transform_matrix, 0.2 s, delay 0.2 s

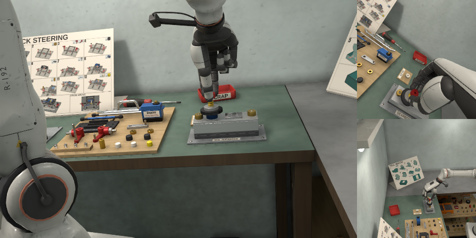R 533 -179 125, 2 0 -100, 98 19 2, 16, tips 22 47 176, 34 83 178, 9 86 178, -14 59 81, -31 59 73. Base. Camera -377 -433 400, 88 33 -34, 31 -94 -11
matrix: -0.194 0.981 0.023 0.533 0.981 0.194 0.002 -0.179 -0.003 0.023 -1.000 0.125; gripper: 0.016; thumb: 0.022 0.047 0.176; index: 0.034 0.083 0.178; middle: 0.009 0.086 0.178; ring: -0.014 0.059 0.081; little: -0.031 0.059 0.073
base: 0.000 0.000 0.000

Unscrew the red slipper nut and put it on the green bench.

matrix: -0.194 0.981 0.023 0.547 0.981 0.194 0.000 -0.202 -0.005 0.022 -1.000 0.138; gripper: 0.001; thumb: 0.023 0.060 0.172; index: 0.033 0.075 0.175; middle: 0.009 0.078 0.175; ring: -0.015 0.061 0.079; little: -0.030 0.059 0.072
